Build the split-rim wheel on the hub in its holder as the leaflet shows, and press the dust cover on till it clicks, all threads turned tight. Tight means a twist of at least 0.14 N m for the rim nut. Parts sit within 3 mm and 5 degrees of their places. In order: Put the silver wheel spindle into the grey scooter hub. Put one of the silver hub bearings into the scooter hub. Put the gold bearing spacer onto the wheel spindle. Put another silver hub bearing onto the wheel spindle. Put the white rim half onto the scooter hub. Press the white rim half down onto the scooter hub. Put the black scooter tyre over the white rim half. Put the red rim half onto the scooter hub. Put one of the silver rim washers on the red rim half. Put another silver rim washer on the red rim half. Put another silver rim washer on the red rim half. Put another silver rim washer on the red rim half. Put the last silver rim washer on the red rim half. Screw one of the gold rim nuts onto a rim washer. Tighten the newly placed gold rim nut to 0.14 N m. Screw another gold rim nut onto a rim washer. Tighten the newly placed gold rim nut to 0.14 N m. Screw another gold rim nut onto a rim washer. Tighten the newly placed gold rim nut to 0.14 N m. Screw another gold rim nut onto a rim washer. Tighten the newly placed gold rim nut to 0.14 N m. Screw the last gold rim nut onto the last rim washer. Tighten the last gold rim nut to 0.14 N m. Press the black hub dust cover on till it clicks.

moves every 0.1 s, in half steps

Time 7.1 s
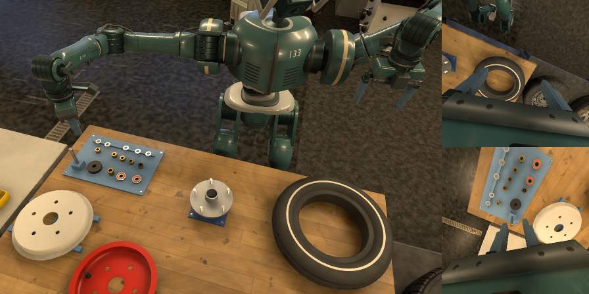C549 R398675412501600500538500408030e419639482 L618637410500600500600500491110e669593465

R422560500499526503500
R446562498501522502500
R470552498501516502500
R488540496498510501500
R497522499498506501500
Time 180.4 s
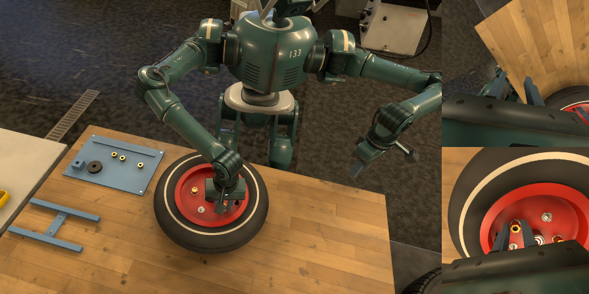C549 R514707366500600500400500495024e462633417 L612679383500600500416500445039e672636429

R500500500500384500500
R500500500500382500500
R500500500500382500500
R499500498499384498500
R500500500499382498500e498502501
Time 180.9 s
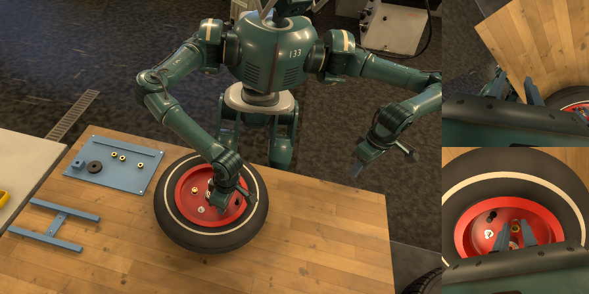C549 R514707366500600500468500405024e461636417 L612679383500600500416500445039e672636429

R500498500500384500500
R500498500500384500500
R500500500500382500500
R500500500499382498500
R500500500499384498500
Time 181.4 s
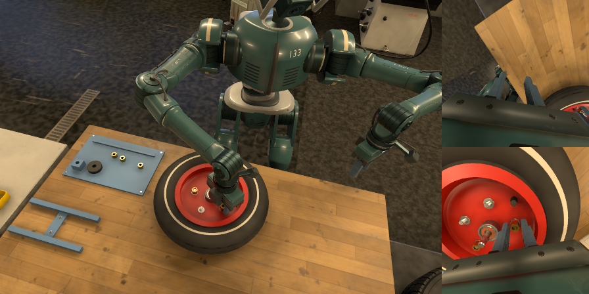C549 R514707366500600500570500428024e461638417 L612679383500600500416500445039e672636429

R500500500500384500500e502500499
R500500500500382500500
R502498499499384498500
R500500500499400498489
R500500500500480500500
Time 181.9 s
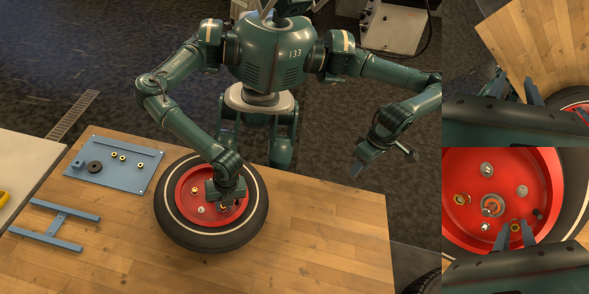C549 R514707366500600500597499524019e460639417 L612679383500600500416500445039e672636429

R500500500501566502500
R500500500501610502500e504490499
R500500500500618500500
R500500500500616500496
R502500499500616500500
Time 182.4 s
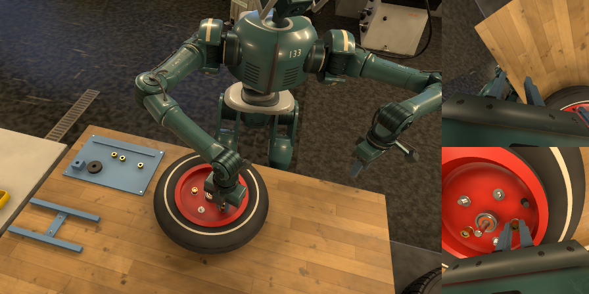C549 R513707366500600500581500442016e460638417 L612679383500600500416500445039e672636429

R502500499501618502500
R502500499501616502500e506490498
R502500499500616500500
R502500499500618500500
R502500499500616500500
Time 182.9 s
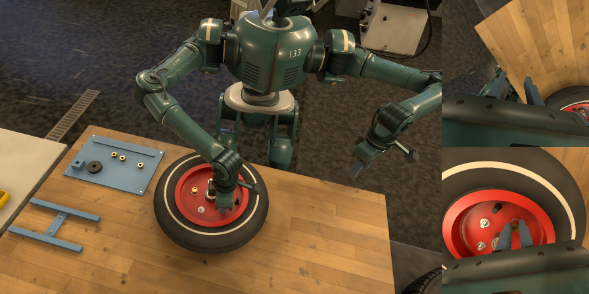C549 R513707366500600500485500401016e461636417 L612679383500600500416500445039e672636429

R502500499500616500500e506488498
R502500499500616500500
R501500497500616500500
R501500497501618502500
R501500497501618502500
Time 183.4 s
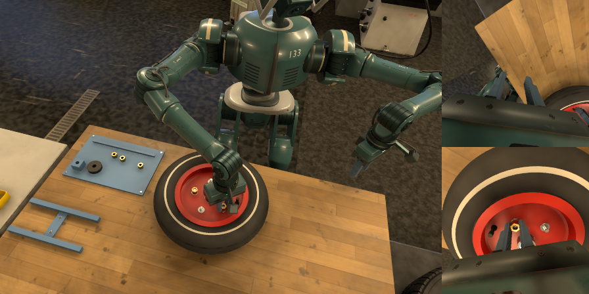C549 R513707366500600500406500467016e462634417 L612679383500600500416500445039e672636429

R501500497500618500500
R501500497500616500500
R501500497500618500500e506482500
R501500497501616502500
R499500498501616502500
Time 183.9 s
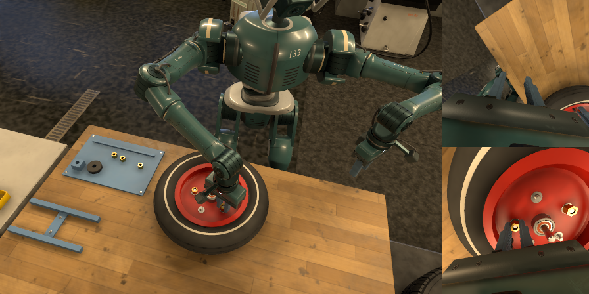C549 R514707366500600500427500569016e463631417 L612679383500600500416500445039e672636429

R499500498500618500500
R499500498500616500500
R499500498501610502500
R499500498501568502500
R500500500500524500500
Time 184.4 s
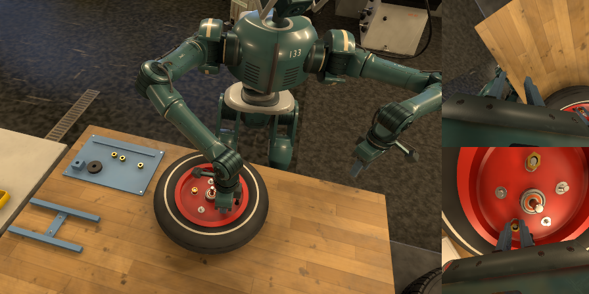C549 R514707366500600500513500599016e464629417 L612679383500600500416500445039e672636429

R500500500500504500500
hold
R500500500500492500510
R500500500500452500508
R500500500500408500500
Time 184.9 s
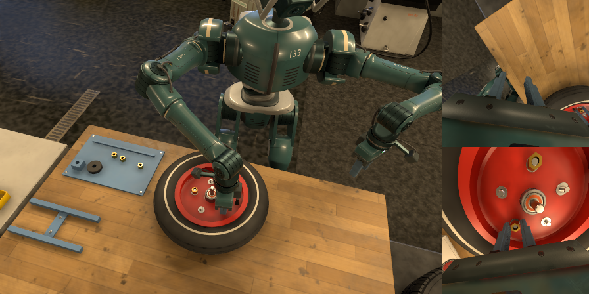C549 R514707366500600500501500600024e464629417 L612679383500600500416500445039e672636429

R500502500500386500500
R500502500500384500500
R500500500499382498500e494506502
R498500501499384498500
R500500500500382500500
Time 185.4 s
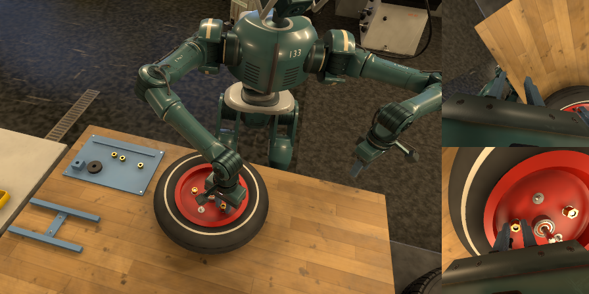C549 R514707366500600500412500548024e462632417 L612679383500600500416500445039e672636429

R500500500500382500500
R500500500499382498500
R500500500499384498500
R500500500498382501500e498504501
R500500500497382499500
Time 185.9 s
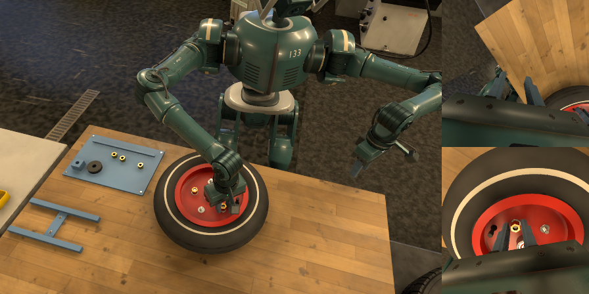C549 R514707366500600500417500444024e461635417 L612679383500600500416500445039e672636429

R500500500499382498500
R500500500500382500500
R500500500500384500500
R500500500500384500500e500502500
R499500498500384500500
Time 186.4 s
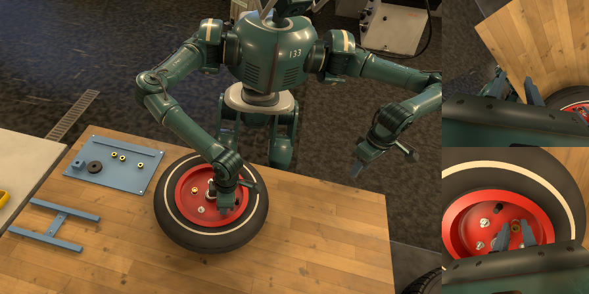C549 R514707366500600500500500400024e461637417 L612679383500600500416500445039e672636429

R500498500499384498500
R500500500499384498500
R500500500500382500500
R500502500500382500500e502498499
R500500500500382500500
